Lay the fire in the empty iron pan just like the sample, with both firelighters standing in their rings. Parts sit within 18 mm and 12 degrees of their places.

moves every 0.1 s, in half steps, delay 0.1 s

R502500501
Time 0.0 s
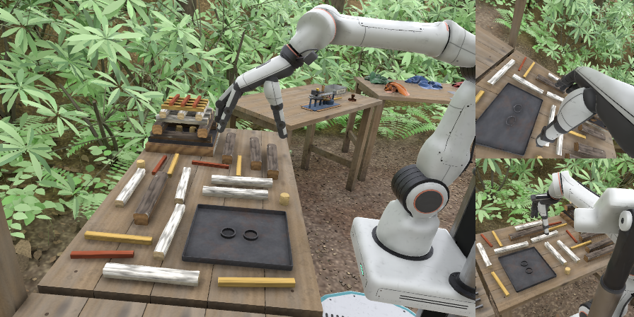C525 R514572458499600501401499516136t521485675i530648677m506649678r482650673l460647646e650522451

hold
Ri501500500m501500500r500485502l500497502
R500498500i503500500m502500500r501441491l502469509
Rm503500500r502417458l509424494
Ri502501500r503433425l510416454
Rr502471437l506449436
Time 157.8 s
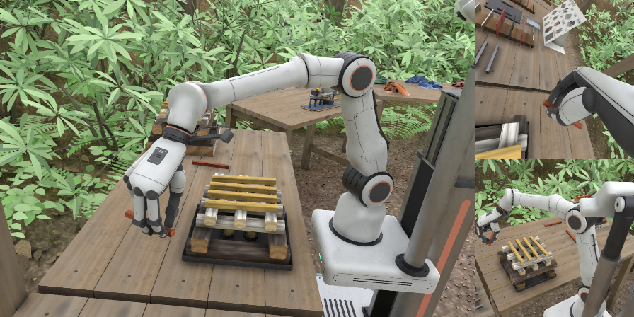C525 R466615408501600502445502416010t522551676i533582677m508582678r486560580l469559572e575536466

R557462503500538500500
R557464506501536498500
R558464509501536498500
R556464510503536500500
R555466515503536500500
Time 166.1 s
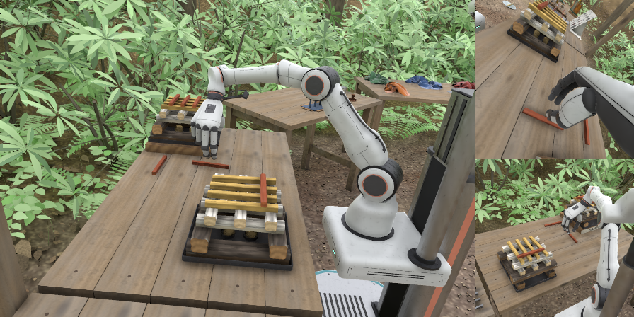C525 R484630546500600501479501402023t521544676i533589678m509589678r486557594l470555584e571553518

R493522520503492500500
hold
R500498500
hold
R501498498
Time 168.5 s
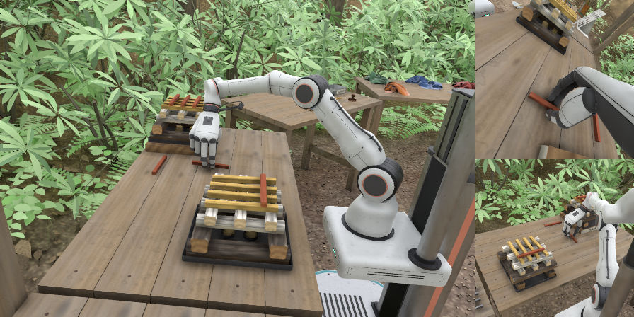C525 R483643550501600502483502401023t521544676i533588678m509589678r486557594l470555584e565561523

Rm500496500
R502504501t500504500i500495500m500496500
Rt500503500i500495500m500496500
R503504503t500503500i500495500
Rt500501500i500498499m500499500
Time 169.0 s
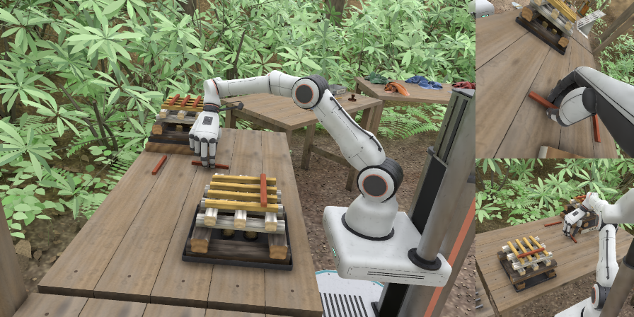C525 R483643550500600501483501401013t521549676i534584679m509583678r486557594l470555584e565561523

Rt500504499i499497499m500498499r500500498l501500499
Rt501508497i499496498m500497498r500500496l501501496
Rt501507498r500500496
R503500500i499495499m500496499r500500496l501501496
R503486497503502500500r500500496l501501497
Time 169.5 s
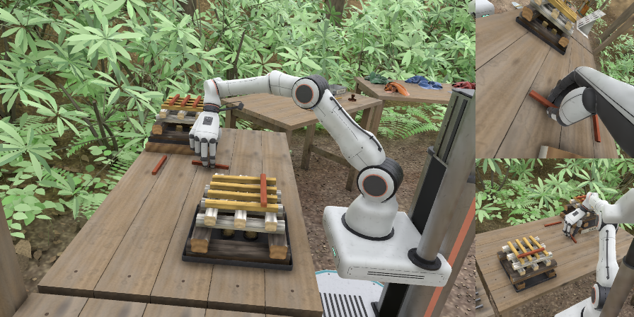C525 R483643550500600501483501401010t522551676i534583678m509582677r486557590l470556581e565561523

R505468488503504500500r500500496l500501497
R512450463500512500500t500507498r499501496l500501497
R517444439500522500500r499501496l500501497
R521442424502528501500
R522442417500530500500r500501496l500501497
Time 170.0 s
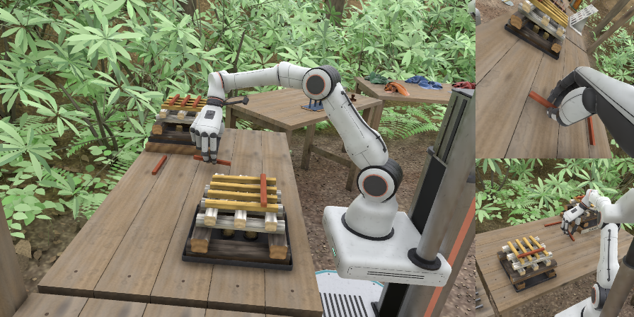C525 R485635543501600502474502403010t521550676i533582678m509581678r486558584l470558576e571552517

R523442415500532500500
R522446414500534500500
R524446411499534502500i500497499r500502498l500500499
R524446411499532502500
R525448414499532502500
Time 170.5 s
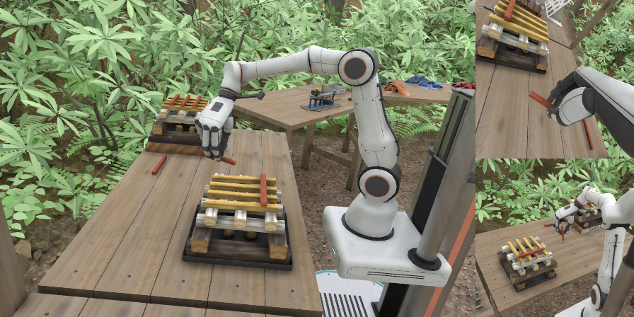C525 R491620520502600503446503416010t521550676i534582678m509581678r486559580l469559573e591535499

R524448411500532500500
R524450411500534500500
R524452411499534502500
R524454408497534500500
R524456408498534499500
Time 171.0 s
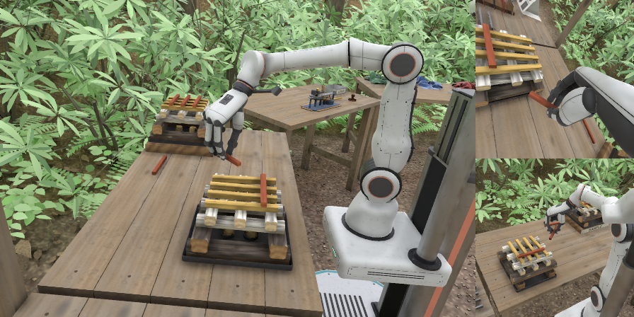C525 R498606494502600502420503439010t521550676i534582678m509581678r486560579l469559572e614529485

R524460408500534500500
R526460407499534502500
R524464411499534502500
R523468413500534500500
R523474413498534499500
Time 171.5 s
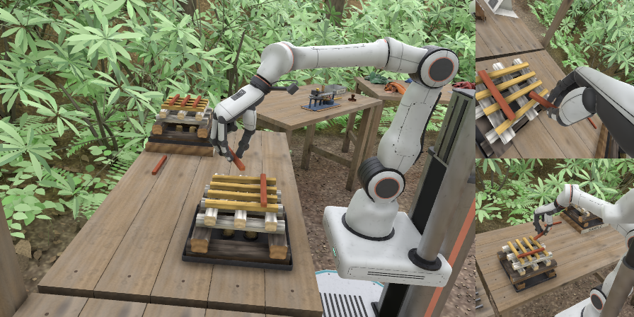C525 R503596471502600501406502465010t521550676i534582678m509581678r486560579l469559572e634530482

R523480413497534500500
R522492414499532502500
R521504419500530500500
R517522436498524499500
R511536455498518499500
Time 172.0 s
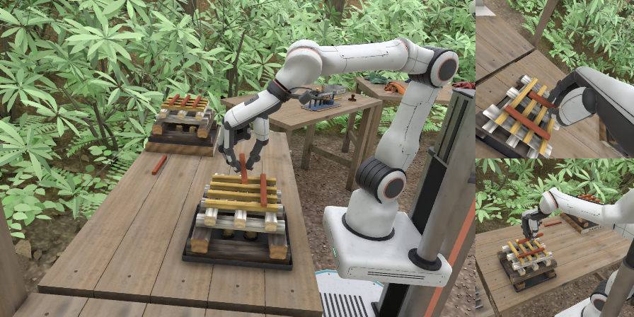C525 R510593446502600501400502497010t521550676i534582678m509581678r486560579l469559572e638531489

R508542478
R504538493498502499500
R500528500t501507498m499496498r499501500
R499518502
R502508501
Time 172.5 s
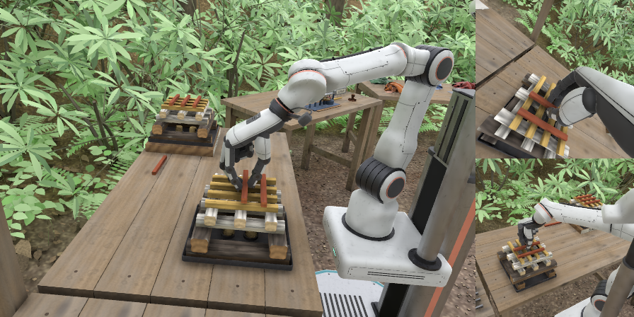C525 R511603441502600500400502503010t521550676i534582678m509581678r486561579l469559572e636530490

hold
hold
R500500503500502500500
hold
hold
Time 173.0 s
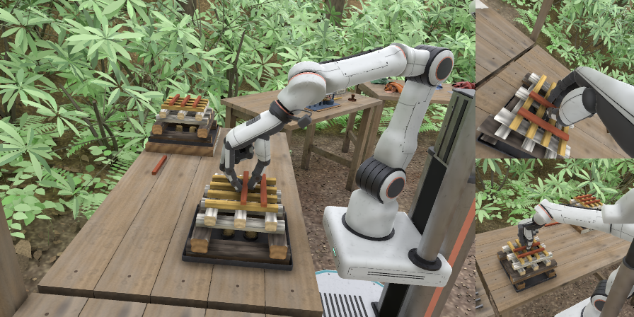C525 R511604441502600500400502503010t521550676i534582678m508581677r485561580l469559572e636530490

R500498500
hold
Rt501505499i500498499m500498499
R502502501t500501500i500499500m500499500
Rt500499500i500501500m500501500
R502498501t500499500i500502500m500502500
R500488503t500498500i500503500m500502500
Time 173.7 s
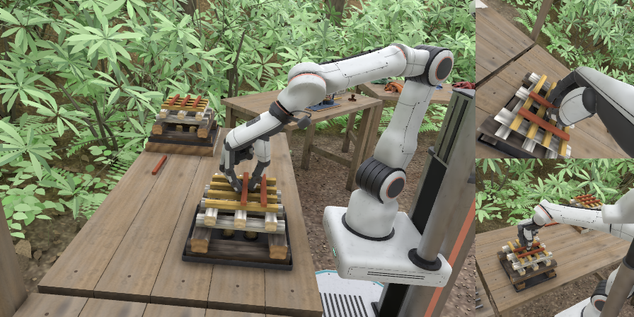C525 R511604441502600500400502504013t521549676i534583678m508582678r485561580l469559572e636530490

R500472503t500497500i500503500m500503500
R493462512t500496500i500505500m500505500r500499502l501498503
R474466538m500505500r500499505l500499505
R455480564r500498505l501496506
R443496578500502500500t500499500r500498509l501498507
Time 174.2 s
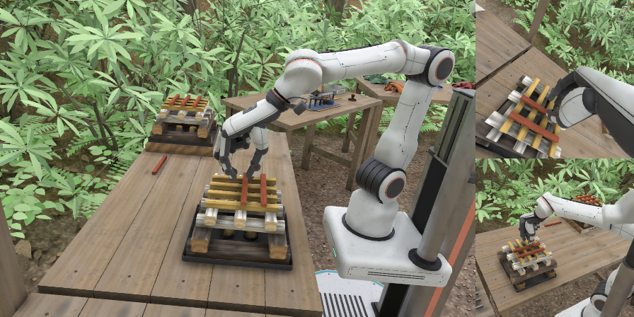C525 R507597446502600500400502504023t521545676i534589678m509588678r486559583l469557576e635530489

R439506582l501499506
R438514587r500499507
R440516585500502503500r500500503l501500503
R441520584r500500502
R439520582
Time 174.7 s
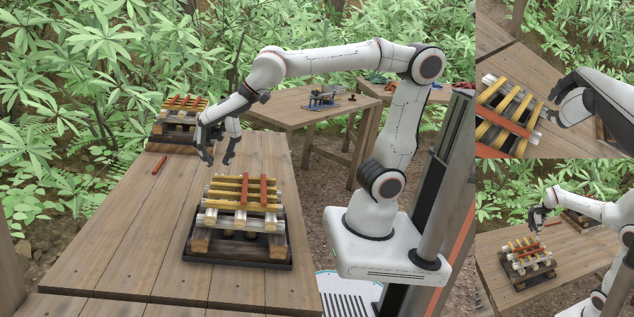C525 R491600468503600499400503505024t521544676i534589678m509589678r486557593l470555584e626529483

R439522582502502501500
R442524582
R441526584500502503500
R441526584
R441526584
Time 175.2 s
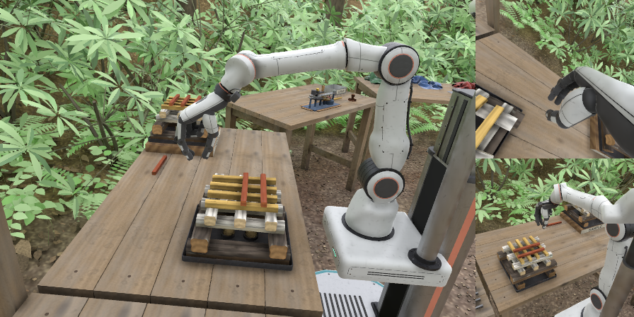C525 R474606490503600499400503505024t521544676i534589678m509589678r486557594l470555585e609529483

R441528581503504503500
R442528579
R441530581
R443532580500502503500
R443532578
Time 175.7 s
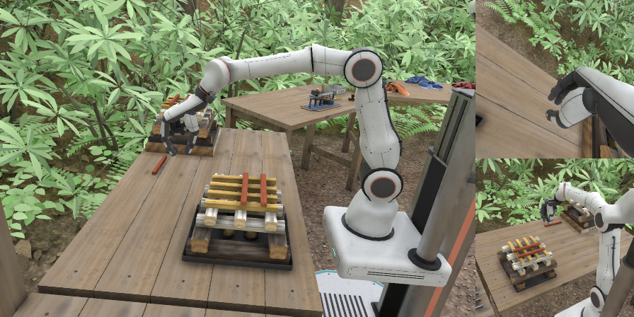C525 R458614512503600500400503507024t521544676i534589678m509589678r486557594l470555585e590534490

R443532578
R443536578
R443540578500502503500
R446540572
R452540564
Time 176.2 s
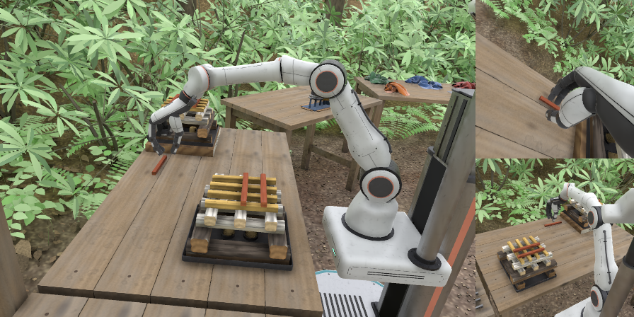C525 R442624534503600499400504508024t521544676i534589678m509589678r486557594l470555585e571546500

R461540553
R475536534
R485528518503502503500
R495512506
hold
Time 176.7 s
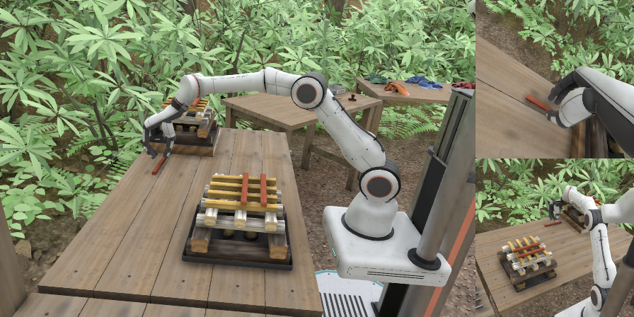C525 R434634545503600500400503509024t521544676i534589678m509589678r486557594l470555585e561557508

hold
hold
R500516497
R500530497
R500536497
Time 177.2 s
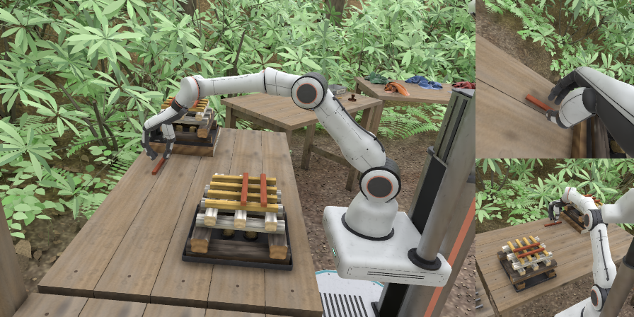C525 R434635544502600500400502509024t521544676i534589678m509589678r486557594l470555585e561557507

R501528498499500502500
R503522500
R502516501
R500506500
R503504500
